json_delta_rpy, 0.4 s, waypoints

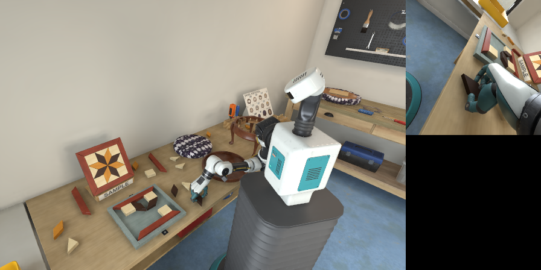R 311 -242 5, 0 0 -100, 90 43 0, 19, tips 17 22 106, 17 69 107, 6 44 71, -10 40 63, -21 39 57. Base. Camera 561 581 884, -25 -84 -48, -97 25 7

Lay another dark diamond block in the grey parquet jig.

{"arm": {"position": {"x": 15.3, "y": 4.6, "z": 41.3}, "rotation": {"roll": 0.0, "pitch": 0.1, "yaw": 0.4}, "grip": 0.05, "thumb": {"thumb_x": 0.1, "thumb_y": 6.1, "thumb_z": -1.9}, "index": {"index_x": 1.0, "index_y": -6.5, "index_z": -1.5}, "middle": {"middle_x": 0.0, "middle_y": 0.0, "middle_z": -4.1}, "ring": {"ring_x": 0.0, "ring_y": 0.0, "ring_z": -4.0}, "little": {"little_x": 0.4, "little_y": 0.7, "little_z": -3.4}}, "base": {"forward": -0.1, "left": 0.1, "turn_left": 0.0}}
